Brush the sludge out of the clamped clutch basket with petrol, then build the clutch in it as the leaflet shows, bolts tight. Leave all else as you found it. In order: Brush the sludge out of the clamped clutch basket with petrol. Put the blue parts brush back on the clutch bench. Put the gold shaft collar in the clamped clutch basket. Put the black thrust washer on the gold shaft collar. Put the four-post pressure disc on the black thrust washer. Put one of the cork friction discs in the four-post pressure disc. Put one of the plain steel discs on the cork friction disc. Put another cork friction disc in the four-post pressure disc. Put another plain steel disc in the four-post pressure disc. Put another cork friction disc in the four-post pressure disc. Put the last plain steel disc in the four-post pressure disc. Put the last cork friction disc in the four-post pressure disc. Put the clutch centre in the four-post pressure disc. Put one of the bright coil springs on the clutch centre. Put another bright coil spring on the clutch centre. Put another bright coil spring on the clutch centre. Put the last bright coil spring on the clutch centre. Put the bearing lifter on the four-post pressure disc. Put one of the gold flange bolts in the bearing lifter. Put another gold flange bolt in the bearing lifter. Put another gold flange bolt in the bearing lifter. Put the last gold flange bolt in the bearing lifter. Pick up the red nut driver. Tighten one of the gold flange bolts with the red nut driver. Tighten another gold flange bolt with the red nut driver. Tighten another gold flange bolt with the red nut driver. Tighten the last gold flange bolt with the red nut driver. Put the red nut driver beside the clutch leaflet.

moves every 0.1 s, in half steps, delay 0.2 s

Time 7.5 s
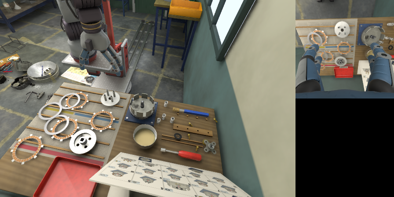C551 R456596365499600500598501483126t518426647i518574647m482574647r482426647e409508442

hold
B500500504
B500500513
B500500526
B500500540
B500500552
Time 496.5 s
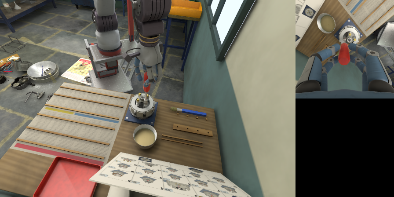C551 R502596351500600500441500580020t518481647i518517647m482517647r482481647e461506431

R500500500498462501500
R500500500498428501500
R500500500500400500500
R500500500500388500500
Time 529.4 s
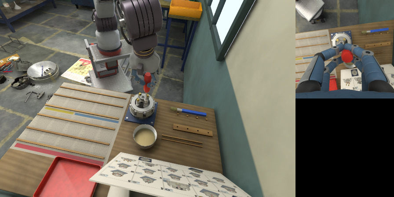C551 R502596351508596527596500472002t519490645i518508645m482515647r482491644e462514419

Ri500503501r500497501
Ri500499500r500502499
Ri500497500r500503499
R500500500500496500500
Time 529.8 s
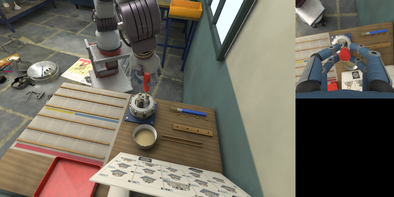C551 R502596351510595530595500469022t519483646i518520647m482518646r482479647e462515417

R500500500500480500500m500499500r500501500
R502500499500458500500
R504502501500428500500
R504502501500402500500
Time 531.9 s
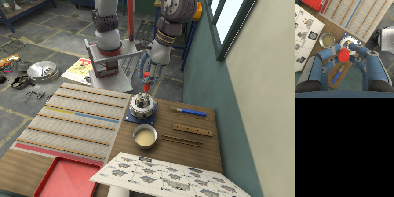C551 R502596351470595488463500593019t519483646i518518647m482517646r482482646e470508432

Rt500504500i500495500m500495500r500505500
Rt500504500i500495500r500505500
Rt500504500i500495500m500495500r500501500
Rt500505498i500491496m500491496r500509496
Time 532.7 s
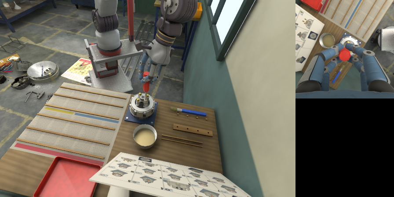C551 R502596351470595488463500593002t519491646i518509646m482510646r482489647e470508432

Ri500461468
Rt499525483
hold
hold
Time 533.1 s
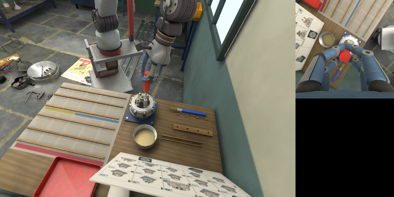C551 R502596352472595489462500593000t520495644i518506645m482510646r482489646e469508432

hold
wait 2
R497498497497512505500
R497498497497524505500
R497500497500534506500
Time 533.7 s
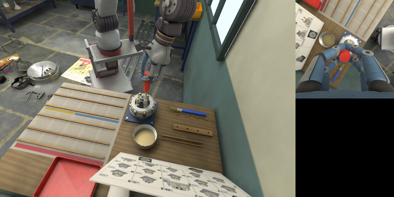C551 R502596352472595489463500593000t520495644i518506645m482510646r482489646e469508432

R497500497500540506500
R495500497499542504500
R493500498497544505500
R493500498498544507500
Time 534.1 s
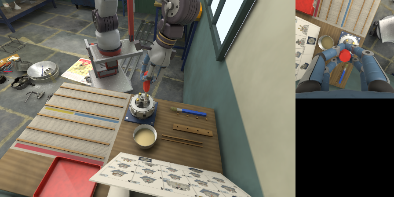C551 R502596351470595496484499599000t520495644i518506645m482510646r482490646e471510429

R496500499500546508500i500462469m500458467r500542468
R494500500501546510500r500541469
R492498500501544510500
R490498503501532512500t498526483i500461468m500456466r500540469
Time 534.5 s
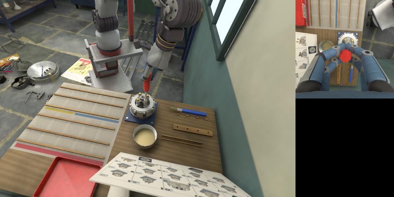C551 R503596351472596505513499599000t520495644i518505645m482510646r482492645e471513425

Rr500539470
hold
hold
R493498504503524516500
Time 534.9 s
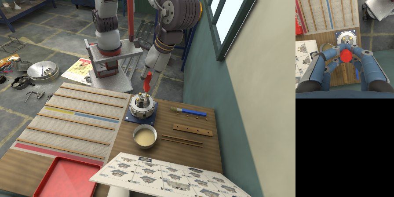C551 R503596351475596509530499595000t520495644i518505645m482510646r482494644e471514423

R492498502505538515500
R490498503505542515500
R491498505505540515500
R491498505505530515500
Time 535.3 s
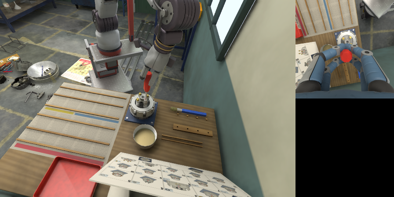C551 R503596351477597511539498592000t520495644i518504645m482510646r482495644e471515422

R491498505507518517500
R492498507507512517500
hold
R492496507507512517500
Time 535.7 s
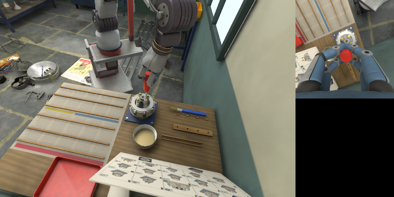C551 R503597350479597514552499585000t520495644i518505646m482509646r482497644e470515421

R491496505509524516500
R491496505509536516500
R492496507511542516500i500461467
R492496507511540516500
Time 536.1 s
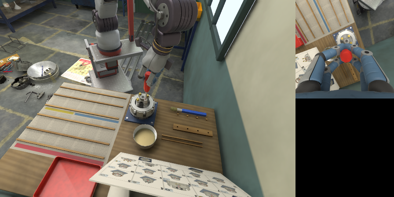C551 R503597350479597514554499584000t520495644i518505646m482509646r482497644e470515421

R490496507511530517500t499527482
hold
Rr500534472
hold
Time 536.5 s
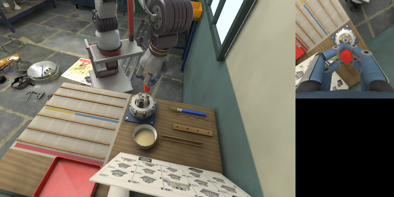C551 R503597350484597518570498571000t519494644i518503645m482509646r482500643e469516419

R494494508m500457468r500533474
Rt499518488i500470477m500467478r500524483
Rt499502498i500492493m500488494r500502498
Rt499490503i500510500m500506501r500485504
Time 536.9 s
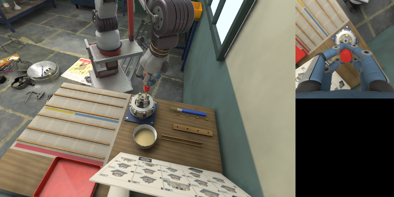C551 R503597350483597519573500569000t520495644i518505646m482509646r482500642e470516419

Rt499489503i500513500m500508502r500482505
Rt499488502i500513499m500507501r500479506
Rt498495500i500507500r500481505
Rt499499500i500502500r500492502
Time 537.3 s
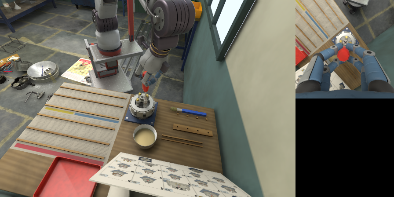C551 R502596351480596521574500568011t520485647i518512646m482512646r482494643e470517418

Rt499501500i500499500r500501500
Rt500502500r500505499
R500500500500498500500
R500500500496482495500t500501500
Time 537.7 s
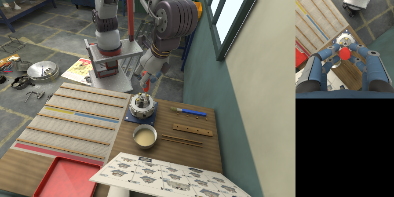C551 R502596351478595524574500567021t518481647i518518646m482517647r482479647e471518417

R501498502490462488500
R499496504486442481500
R499498502484426475500
R497496503488420472500
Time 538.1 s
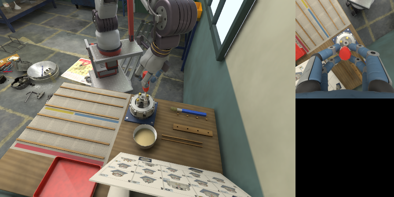C551 R502596351479596518564500577019t518483647i518518646m482517647r482483647e470516420

R497496503492420471500
R498498501496418478500
R498498499498422486500
R500500500500450494500
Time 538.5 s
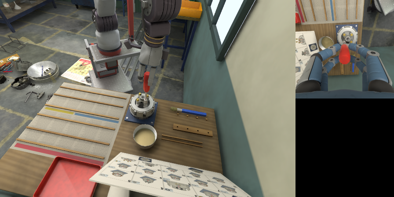C551 R502596351494600501512499599019t518483647i518518646m482517647r482483647e463507430

R500498500
R500500500500496500500
hold
hold
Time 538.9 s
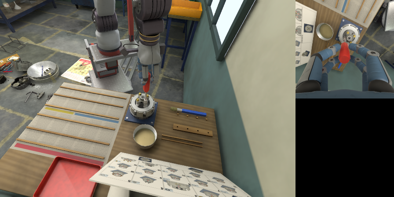C551 R502596351500600500475500597019t518483647i518518646m482517647r482483647e461506432

hold
Rt500503500i500498500m500497500r500503500
Rt500506500i500496500m500495500r500505500
hold
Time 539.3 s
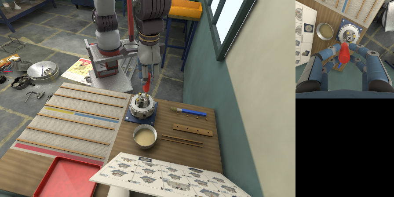C551 R502596351500600500474500597019t518483647i518518646m482517647r482483647e461506432

Rt500505500i500496500m500495500r500505500
Ri500496500r500504500
Ri500496500
Rt500507497i500492497m500491496r500509496
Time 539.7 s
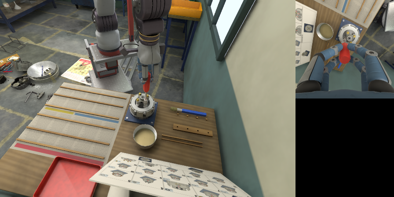C551 R502596351500600500474500597009t518489647i518514646m482512647r482487647e461506432

Rt500511494i500486493m500484492r500515492
Rt500508496i500491496m500488495r500511495
Rt500505498i500493497m500492497r500507497
hold
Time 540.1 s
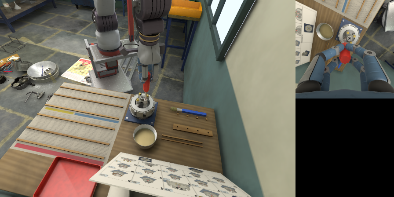C551 R502596351500600500474500597000t519493645i518509645m482507645r482493645e461506432

hold
R500494500t499504498i500495498r500506498
R500482500t499503499i500496499m500495498r500505499
R499474502t499502499i500497499m500496498r500504499
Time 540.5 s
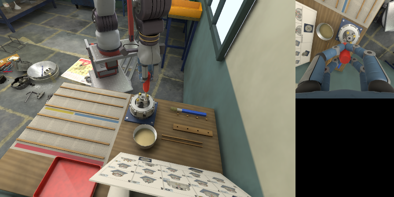C551 R502596351500600500474500597000t519494645i518508645m482507645r482493645e461506432

R494474508m500496499r500503499
R487480520t500501499i500498499m500497499r500502499
R477488534500502500500i500499500m500498500
R471498542t499500500i500500501m500499500r500501500
